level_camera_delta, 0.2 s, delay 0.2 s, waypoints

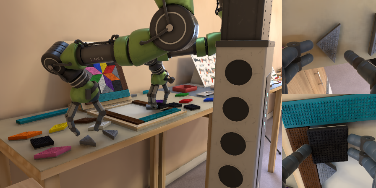R 84 259 1078, 0 100 -1, -70 -1 -72, 54, tips 0 -36 145, 12 36 147, -12 36 146. L -174 258 736, 0 100 0, 88 0 48, 47, tips 0 32 146, 12 -32 147, -12 -32 147. Base. Camera 303, 0 20 98, 100 0 0

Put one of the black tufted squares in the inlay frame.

R500508500500500500486t500510499i500491499m500492499 L500530500500500501499t500500500i500499499m500500500 B500500500
